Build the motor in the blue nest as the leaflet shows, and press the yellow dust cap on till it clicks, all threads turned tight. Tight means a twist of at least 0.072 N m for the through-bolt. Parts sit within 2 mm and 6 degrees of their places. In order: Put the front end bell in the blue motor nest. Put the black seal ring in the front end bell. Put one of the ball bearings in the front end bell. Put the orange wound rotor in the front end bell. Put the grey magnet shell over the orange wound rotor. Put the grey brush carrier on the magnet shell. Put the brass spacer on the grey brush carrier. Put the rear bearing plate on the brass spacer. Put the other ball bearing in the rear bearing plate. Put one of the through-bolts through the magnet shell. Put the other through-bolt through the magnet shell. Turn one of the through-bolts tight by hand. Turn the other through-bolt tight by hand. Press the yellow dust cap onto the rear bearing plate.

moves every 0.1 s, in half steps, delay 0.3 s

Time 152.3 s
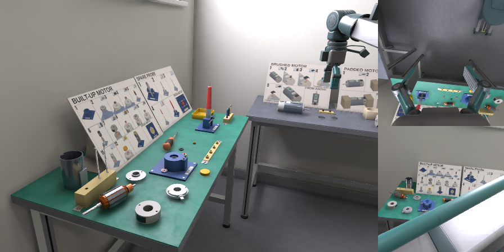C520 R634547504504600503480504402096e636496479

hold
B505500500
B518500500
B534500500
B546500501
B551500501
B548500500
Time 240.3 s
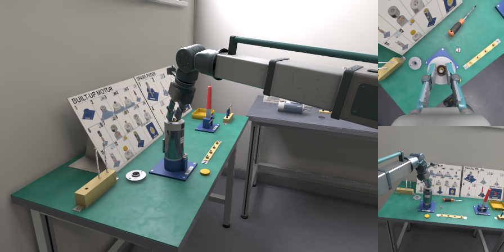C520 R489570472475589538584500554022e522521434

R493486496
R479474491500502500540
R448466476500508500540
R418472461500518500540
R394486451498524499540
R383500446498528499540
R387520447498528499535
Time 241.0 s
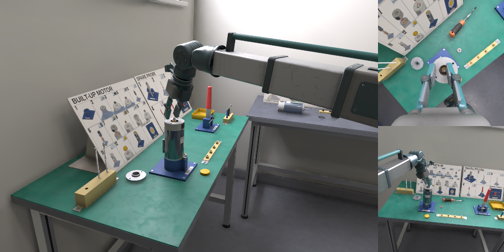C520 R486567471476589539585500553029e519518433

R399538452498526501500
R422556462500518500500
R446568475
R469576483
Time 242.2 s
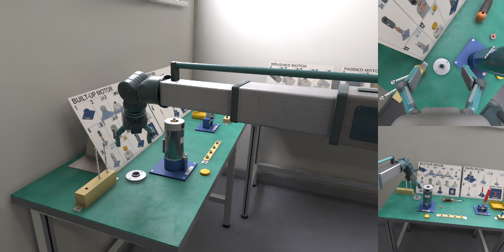C520 R457590457486590542595500532088e487538421

R502572499
R500550500
R500526500
R500510500
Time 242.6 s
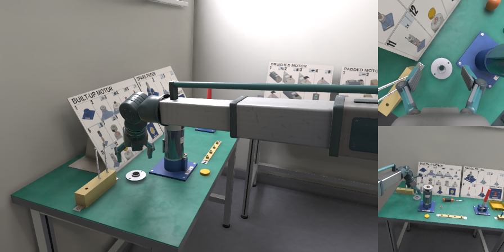C520 R457604457486590542595500532088e487551421

hold
hold
hold
hold
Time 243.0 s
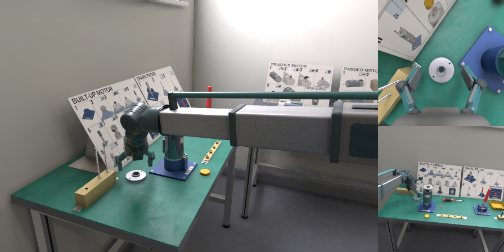C520 R457611457486590542595500532089e487556421

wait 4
R500510500
R500520500498500499500
R500528500
R500530500
R500526500
R500522500
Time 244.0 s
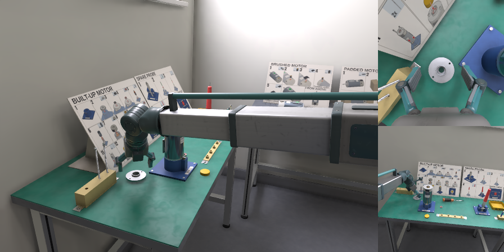C520 R457613457486590541595500532088e486558421

hold
hold
hold
R500500500500500500471
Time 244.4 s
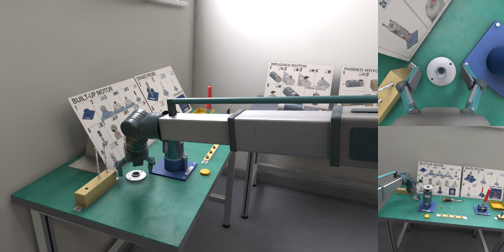C520 R457617457486590541595500532089e486562421

hold
hold
hold
hold
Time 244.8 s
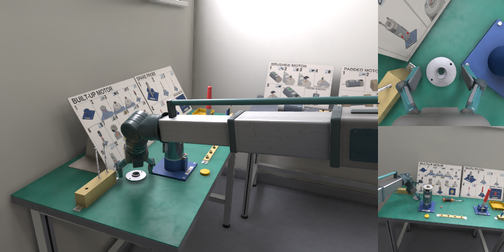C520 R457617457486590541595500532088e486562421

hold
hold
hold
R500476500
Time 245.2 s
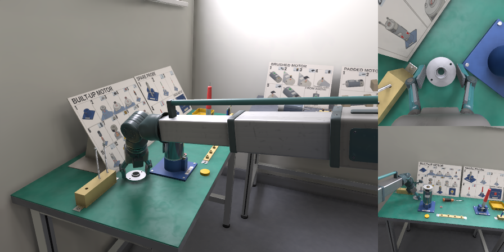C520 R457617457486590541595500532068e486562421

R500452500
R500422500
R502406499
R500394500
R500392500
R500390500
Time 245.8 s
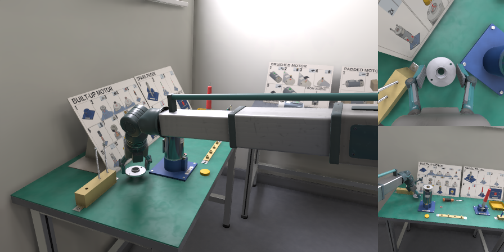C520 R457609457486590541595500532068e486553421

R498392501
R500392500
R502392501
R512392507
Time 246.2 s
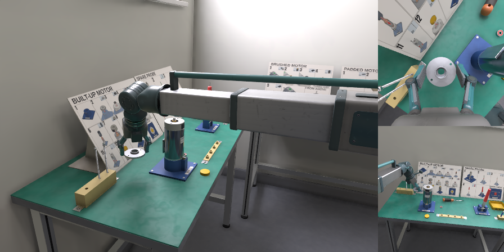C520 R457594457486590541595500532068e486541421

R526398514
R550414526500492500500
R574432539500484500500
R597456549500478500500
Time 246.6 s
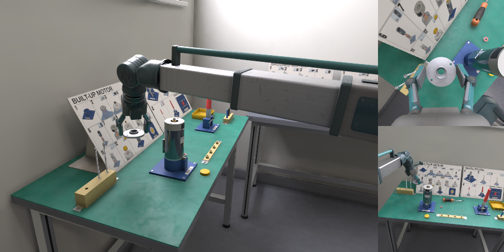C520 R458574457486590541595500532068e488522422

R609476553500476500500
R609492554502474499500
R602500550502474499500
R581510541
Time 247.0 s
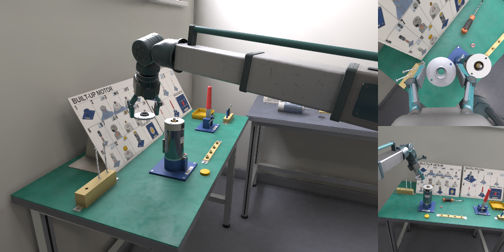C520 R470563464483590539591500540068e503514429

R559516528500490500500
R533514516
hold
hold
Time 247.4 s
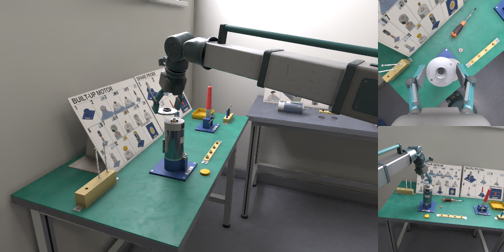C520 R484563471478590537586500551068e516514434

hold
hold
hold
hold
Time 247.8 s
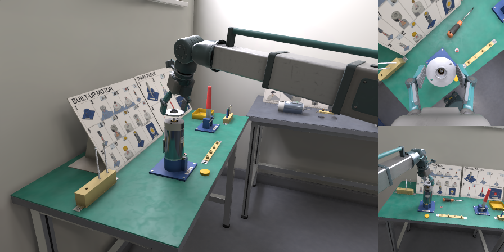C520 R489565473477590537585500553068e521516436

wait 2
R500500500
R500506500
R501514498
R501522498
R501526498
R500524500
R500520500
R500514500
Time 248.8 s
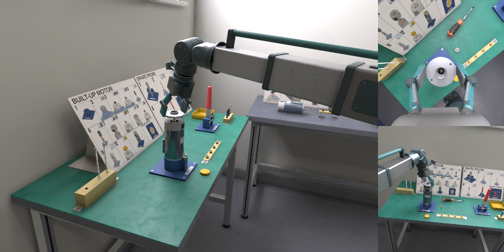C520 R489567473477590537585500553068e521518436

R500512500
R500510500
hold
hold
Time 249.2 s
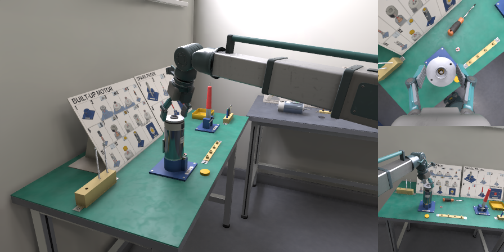C520 R489570473477590537585500553068e521521436

hold
R500504500498500501517
hold
hold
hold
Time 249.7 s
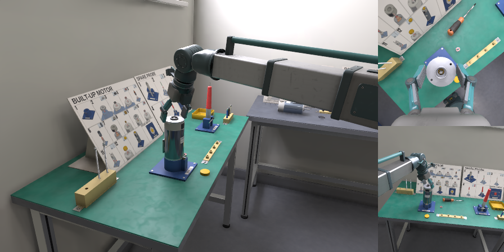C520 R489571473478590537585499553068e520521436

hold
hold
R501492502
R502476506
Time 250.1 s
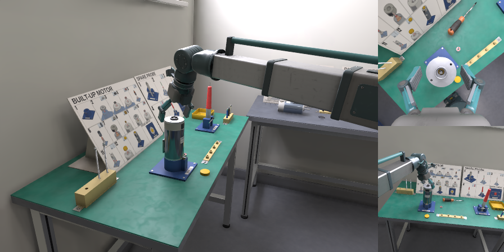C520 R489571473477590537585500553085e521522436

R506462517498502499460
R510456532490506494460
R517462549482510492460
R520472561472516489460
R524484568467518486500
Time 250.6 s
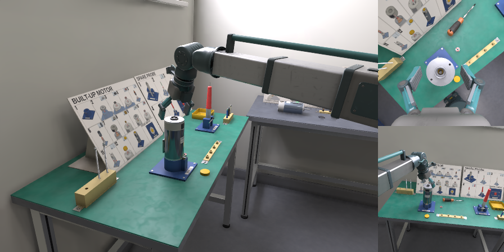C520 R489568474478590536585500552085e521519437

R525494574464520482500
R525504574463522483500
R522516571463522483500
R520528561467520486500
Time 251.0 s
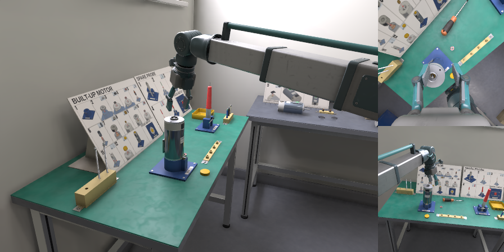C520 R492563483485596526589501546046e518512451

R518544553477514490500
R513558542486508493500
R509570529493504496500
R505578517
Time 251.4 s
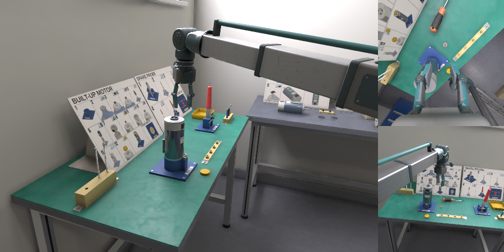C520 R496565494496600506594501534042e515511472

R502580508
R501582502
R500582500
R500584500
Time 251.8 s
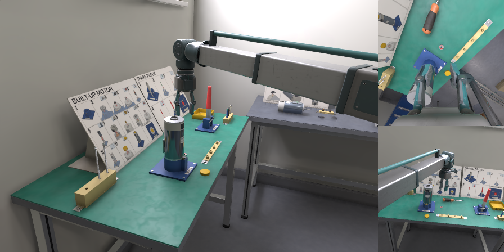C520 R498577500500600500595500531042e514523481

R500584500
R500584500
R500584500
R500582500
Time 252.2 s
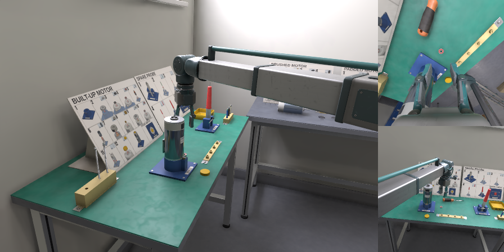C520 R498591500500600500595500531042e514536481

R500576500
R500562500
R500538500
hold
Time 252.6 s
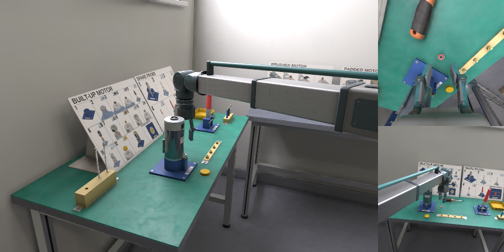C520 R498603500500600500595500531042e514545481

hold
hold
hold
hold
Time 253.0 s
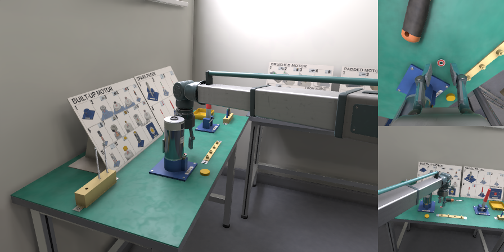C520 R498611500500600500595500531042e514552481

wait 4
R499510498
R499520498
R499528498
R500528500
R500524500
R500520500
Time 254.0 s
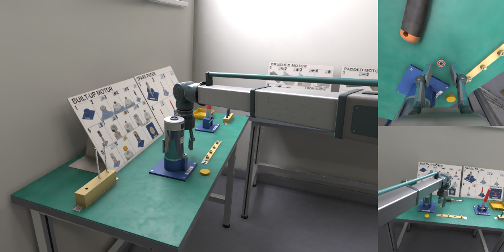C520 R498613500500600500595500531042e514554481

R500514500
hold
hold
R502500499500500500470
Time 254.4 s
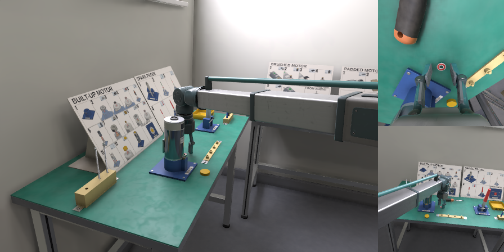C520 R498617500500600500595500531042e514557481

hold
hold
R500500500
hold
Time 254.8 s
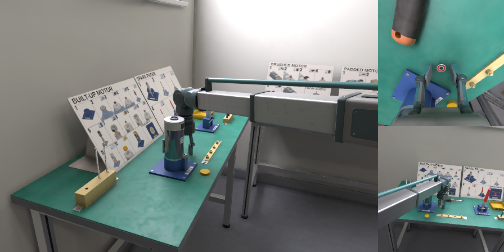C520 R498618500500600500595500531042e514558481

hold
hold
hold
R500478500
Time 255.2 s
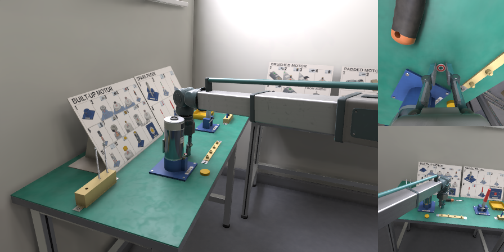C520 R498618500500600500595500531021e514557481

R500452500
R500422500
R500404500
R500394500
R500392500
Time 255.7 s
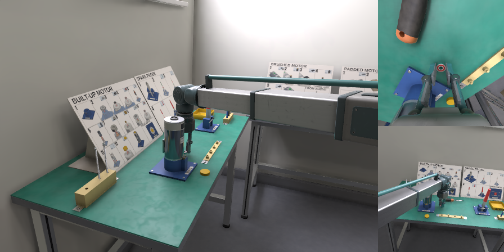C520 R498612500500600500595500531021e514552481

R500390500
R500390500
R499390496
R498390492
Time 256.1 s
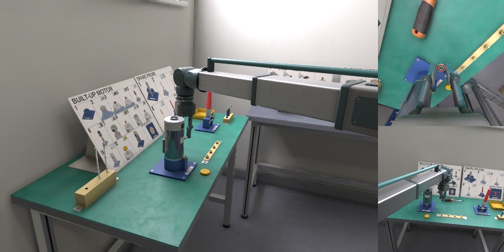C520 R498594500500600500595500531021e514536481

R492394475
R487404456500496500500
R477420427500492500500
R470440407500486500500
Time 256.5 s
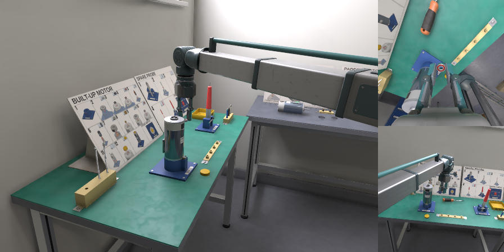C520 R498576499500600500595500531021e514520480

R466460393500484500500
R466476393500482500500
R473494410
R481506435
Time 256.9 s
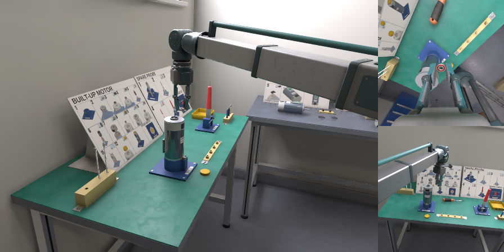C520 R494565488500600500593500536021e512512471

R488510462
hold
hold
hold
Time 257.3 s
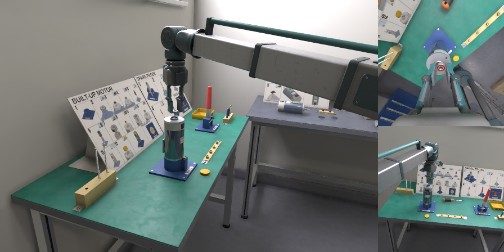C520 R490564473500600501591500542021e508510457

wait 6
R500508500
R500514500
R499518498
R500516500
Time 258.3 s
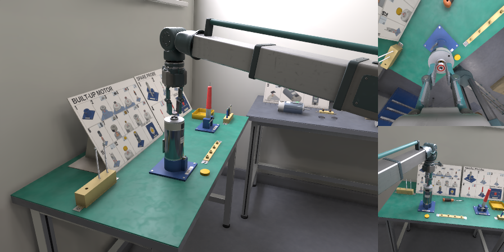C520 R489564472500600500591500542021e508510455

R500512500
R500510500
R500508500
R500506500499500498510
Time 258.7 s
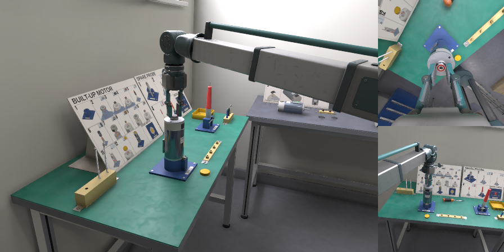C520 R489567472500600500591500542021e508513455

R500504500499500498509
hold
hold
hold
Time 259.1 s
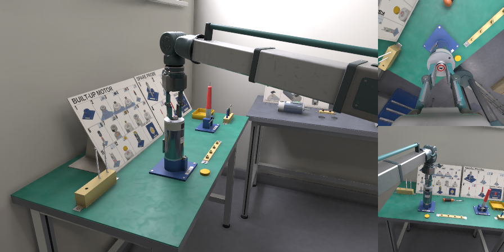C520 R489568472500600500591500542029e508514455

hold
hold
hold
R490488494
R479478489500502500496
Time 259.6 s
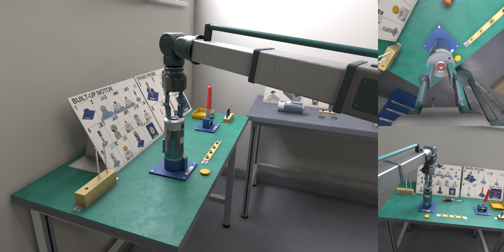C520 R489568472501600500591499542030e507514455

R474476488500514500500
R477484490500528500500
R482492492500540500500
R483496492500546500500
R483498492500548500500
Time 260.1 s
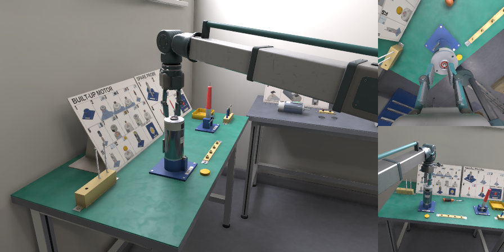C520 R486565470501600500592499538027e504511454

R483500492500550500500
R481500490500550500500
R481502490500550500500
R479502489500548500500
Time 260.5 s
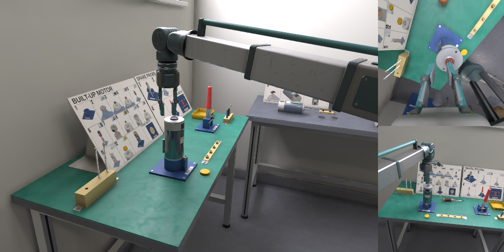C520 R484564469501600500599499517026e502511453

R479502489500548500500
R477502490500548500500
R477502490500548500500
R476504488500548500500
